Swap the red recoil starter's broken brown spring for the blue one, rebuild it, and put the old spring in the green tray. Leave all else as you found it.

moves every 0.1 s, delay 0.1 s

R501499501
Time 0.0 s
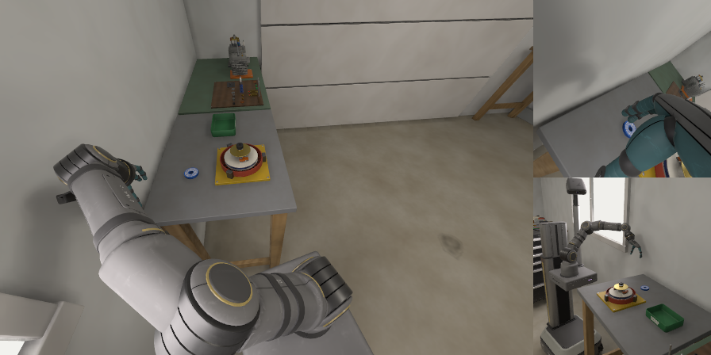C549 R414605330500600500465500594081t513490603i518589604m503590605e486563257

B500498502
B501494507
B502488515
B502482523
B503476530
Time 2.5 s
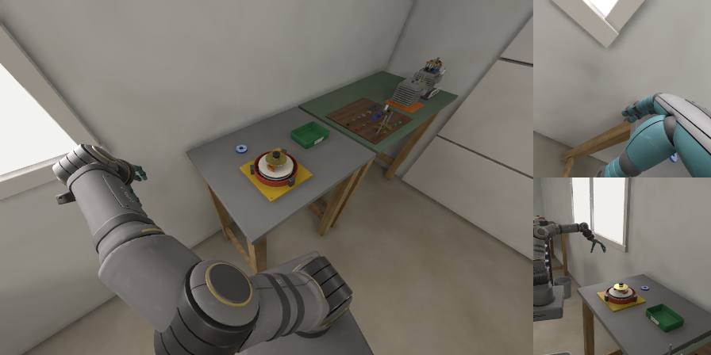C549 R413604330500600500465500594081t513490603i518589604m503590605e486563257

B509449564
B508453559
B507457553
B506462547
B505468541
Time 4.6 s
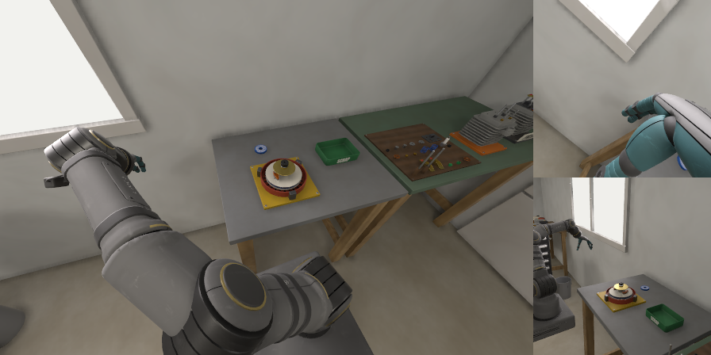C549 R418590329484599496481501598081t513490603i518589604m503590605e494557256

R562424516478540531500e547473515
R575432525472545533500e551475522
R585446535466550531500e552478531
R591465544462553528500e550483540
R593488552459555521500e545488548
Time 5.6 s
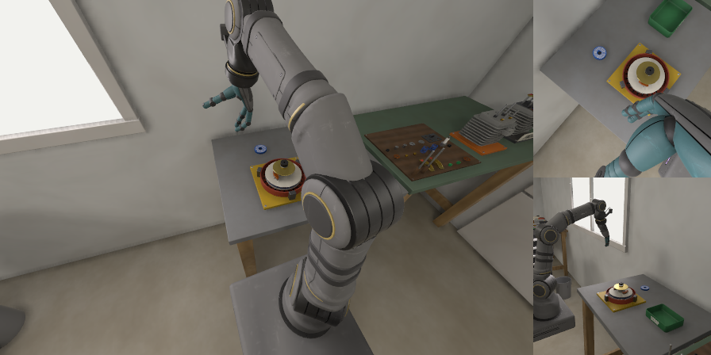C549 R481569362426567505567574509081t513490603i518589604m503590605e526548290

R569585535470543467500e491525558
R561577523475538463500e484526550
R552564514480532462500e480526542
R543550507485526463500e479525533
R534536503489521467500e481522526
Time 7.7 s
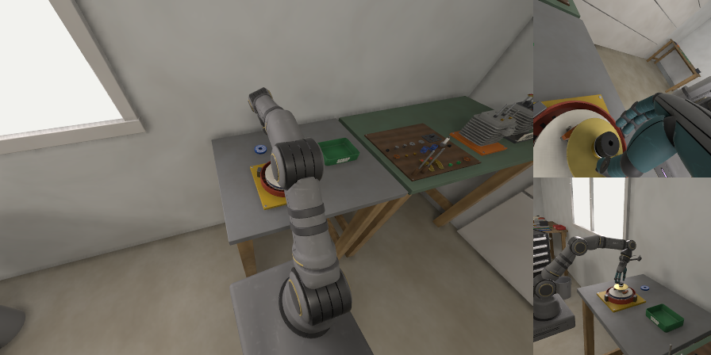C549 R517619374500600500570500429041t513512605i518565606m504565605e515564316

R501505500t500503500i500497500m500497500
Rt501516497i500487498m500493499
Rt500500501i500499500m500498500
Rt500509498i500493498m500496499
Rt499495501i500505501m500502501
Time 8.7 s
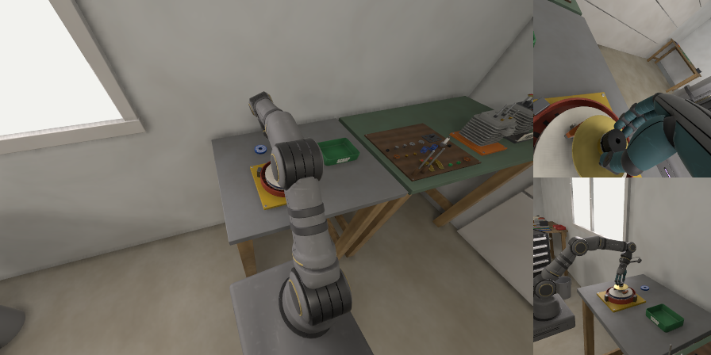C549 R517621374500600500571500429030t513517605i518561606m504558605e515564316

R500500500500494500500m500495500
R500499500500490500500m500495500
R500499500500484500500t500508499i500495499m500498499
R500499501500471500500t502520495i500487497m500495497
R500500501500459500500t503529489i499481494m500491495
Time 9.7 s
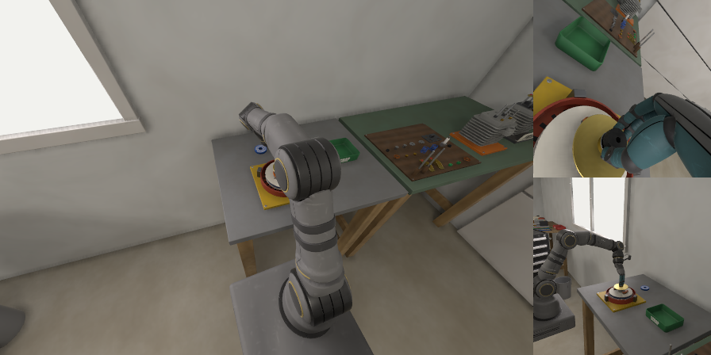C549 R517621375500600500600500506020t514522604i518555605m503554605e519552298

R500499500500450500500i499488496
R500499500500464500500
Rt500523492i499487495m501490496
Rt500526490i499484494m501489495
Rt500528489i499482494m501488495
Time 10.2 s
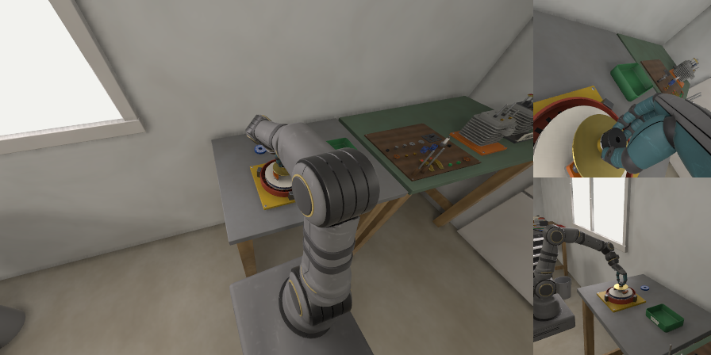C549 R517621375500600500582500557019t514522604i518555605m504554605e523548288

Rt500527489i499484494
Rt499521493i499488496m500491496
Rt500511497i499494498m500495498
Rt501500500i499500500m500499500
Rt500499500i500501500m500501500
Rt500499500i500501500m500501500
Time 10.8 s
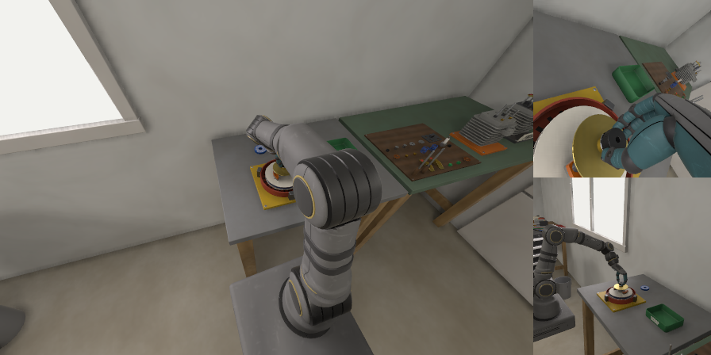C549 R517621375500600500582500557023t514520604i518557605m504556606e523548288

Rt500499500i500501500m500502500
Rt500498500i500502500m500502500
Rt500495500i500505500m500507499
Rt499497500i499506500m500505499
R500500501i499503500
Ri499500500m500501500
R504500500500504500500
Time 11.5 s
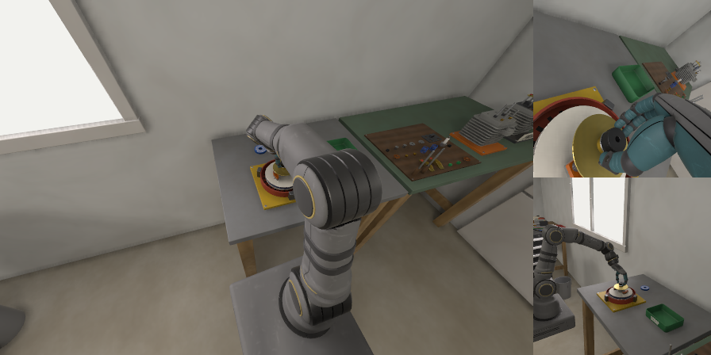C549 R517621375500600500582500557033t513517604i518563605m504562605e523548288

R511499497500511500500i500499500
R516499496500518500500
R518499496500522500500
R517499498500523500500
R516499501500523500500
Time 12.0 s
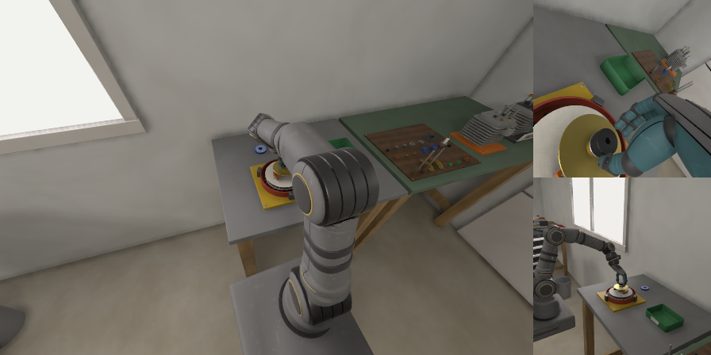C549 R522621373500600500592500540036t512514605i518562605m504562605e522549290

R514499505500523500500t501505500
R511500508500523500500t502507499
R506500510500524500500t505508500
R501500512500524500500t508508500
R495500511500524500500t511504500
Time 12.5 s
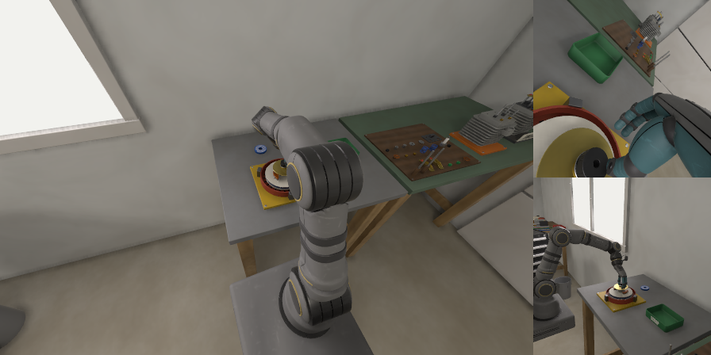C549 R526620375500600500600500508030t506519604i518562605m504562605e520552299

R489501509500524500500t510499501
R486501504500523500500t508495501
R484501500500523500500t504492501
R484501495500523500500t501491501
R486500491500524499500t498492501
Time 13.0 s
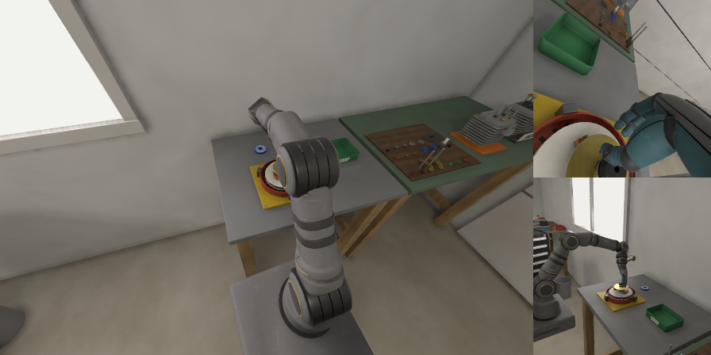C549 R522620377500600500597501474029t519521604i518562605m504562605e516558307

R488500487500523500500t497494501
R491500484499523500500t495496501e501504505
R496499483500523500500t495498500
R500499483499523500500t495501500
R504499485500521500500t496503500
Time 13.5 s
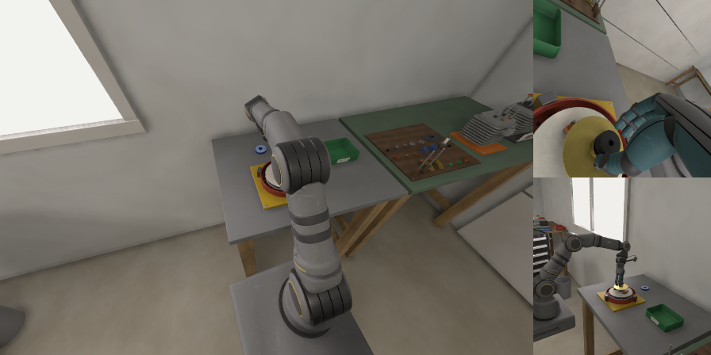C549 R518620371500600500582500443038t514512605i518562605m504562605e516559309

R509500488500516500500t498504500
R514500493500511500500t499506499
R517500499t501506499
R516499506t504507499
R514499511t507506500
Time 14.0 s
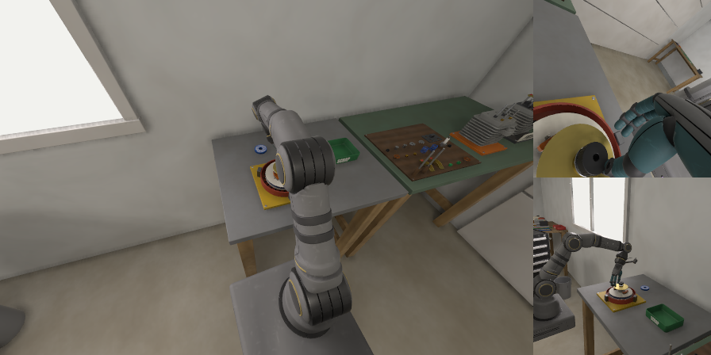C549 R522620367500600500571500429035t505514604i518562605m504562605e518558309

R510500516t510504500
R503501519t511499501
R496501518t510495502
R489501514t507491502
R485501508t503489502
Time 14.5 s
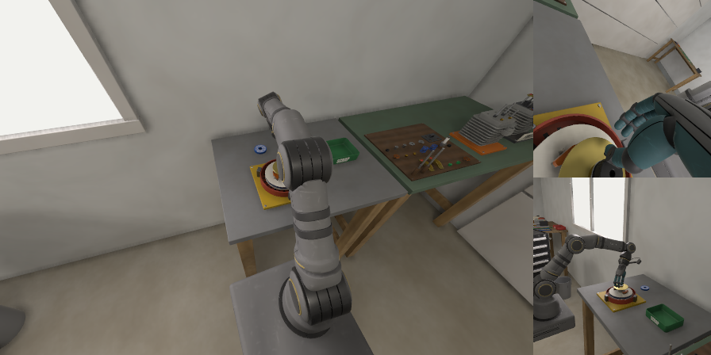C549 R524620373500600500570500429024t517525603i518562605m504562605e517562314

R483501502t500489502
R484500496t496490501
R488500490t495494501
R493500486t493497500
R499500485t494500500
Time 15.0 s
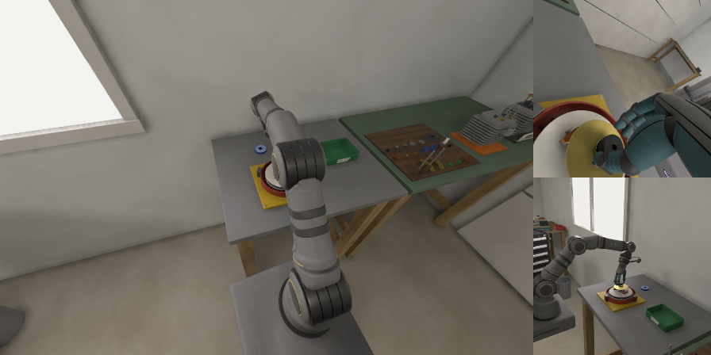C549 R518620372500600500570500429038t517511605i518562605m504562605e516562313

R506499486t495503500
R511499489t497505499
R515499494t499507499
R517499499t501509499
R517499505t503509500
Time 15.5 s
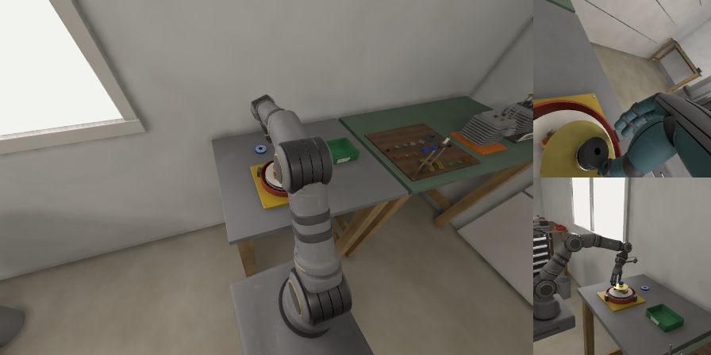C549 R520620367500600500571500429038t507511604i518562605m504562605e518558309

R515499511t507508500
R510499516t510506500
R504501519t512501501
R496501518t511496501
R489502514t507492502
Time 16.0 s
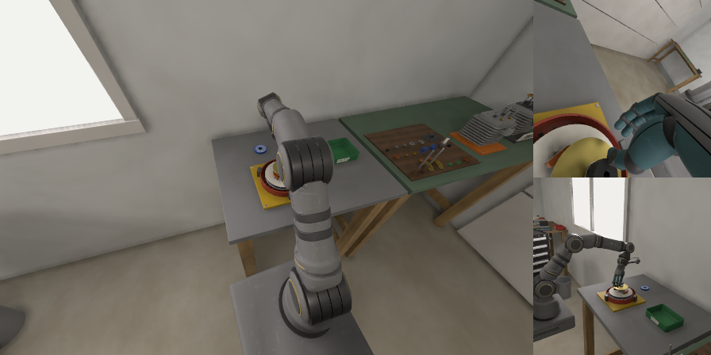C549 R524620372500600500570500429023t513527603i518562605m504562605e517561313

R484501509t504490502
R482501504t500489502
R483501502t496489501
R487500502t494492501
R493500502t494496500
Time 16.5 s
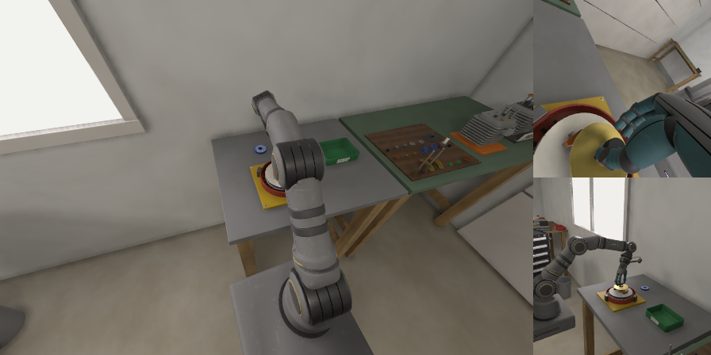C549 R518620374500600500570500429035t518515605i518562605m504562605e515564315

R497500502t496502500
Rt498504499
hold
hold
R501500492
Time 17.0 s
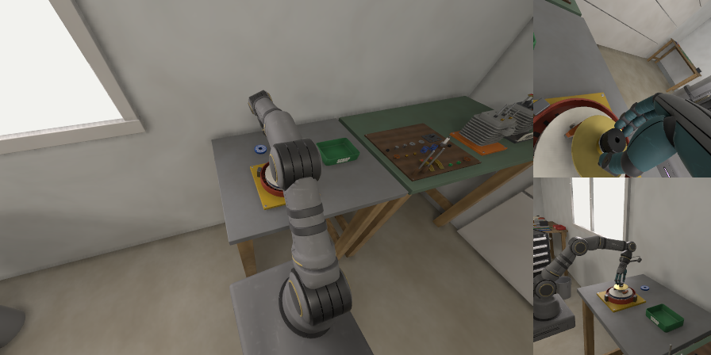C549 R517620375500600500570500429033t513516604i518562605m504562605e515565316

R501500485
R503500481
R506500481t499501500
R511499485
R515499490t500505500
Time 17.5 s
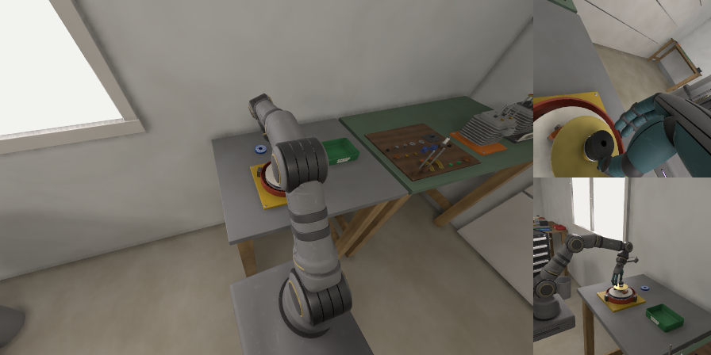C549 R518620368500600500571500429038t511512604i518562605m504562605e516559310

R517499497t501507500
R518499503t504508500
R516499510t507508500
R513500515t510506500
R506501518t511501501
